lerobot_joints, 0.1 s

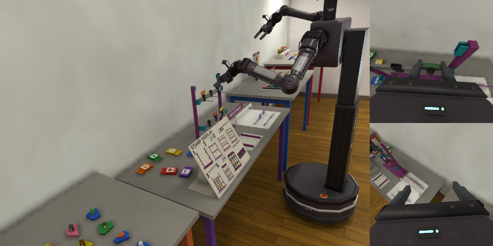R joints 116 60 -94 90 -59 23 83, 628 -223 582, 51 54 -66, 75 -66 4, 110. L joints 6 44 12 102 -47 -42 66, 614 435 354, 80 10 -59, 12 -99 0, 48. Torso joints 847. Base. Camera -366 1824 800, 64 -66 -39, -75 -65 -11
{"right_j1.pos": 115.8, "right_j2.pos": 60.1, "right_j3.pos": -93.6, "right_j4.pos": 89.5, "right_j5.pos": -59.3, "right_j6.pos": 22.9, "right_j7.pos": 83.4, "right_grip.pos": 100, "left_j1.pos": 6.4, "left_j2.pos": 44.5, "left_j3.pos": 12.2, "left_j4.pos": 102.1, "left_j5.pos": -47.1, "left_j6.pos": -42.1, "left_j7.pos": 65.6, "left_grip.pos": 44, "t1.pos": 847.1, "forward.pos": 0.0, "left.pos": 0.0, "turn_left.pos": 0.0}

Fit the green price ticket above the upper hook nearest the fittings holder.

{"right_j1.pos": 115.8, "right_j2.pos": 60.1, "right_j3.pos": -93.6, "right_j4.pos": 89.5, "right_j5.pos": -59.3, "right_j6.pos": 22.9, "right_j7.pos": 83.4, "right_grip.pos": 100, "left_j1.pos": 6.4, "left_j2.pos": 44.5, "left_j3.pos": 12.1, "left_j4.pos": 102.0, "left_j5.pos": -47.2, "left_j6.pos": -42.1, "left_j7.pos": 65.6, "left_grip.pos": 58, "t1.pos": 847.1, "forward.pos": 0.1, "left.pos": 0.0, "turn_left.pos": 0.0}
